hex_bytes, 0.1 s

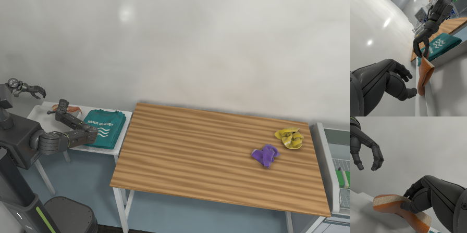R -771 1468 1504, -35 77 53, 12 -53 84, 9, tips 13 26 105, 18 48 106, 3 46 106, -10 41 102, -23 42 92. L -920 1441 1553, 34 94 6, -93 34 -15, 24, tips 12 -21 104, 18 -58 105, 3 -58 105, -11 -58 102, -23 -60 92. Base. Camera 1651, 2 72 69, 100 -3 0

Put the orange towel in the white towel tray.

7FC7A88037DD8047F3FFF800800800800800800800800800800800800800800800800800800800800800B2E800800800800800800800800800800800800800800800800800800
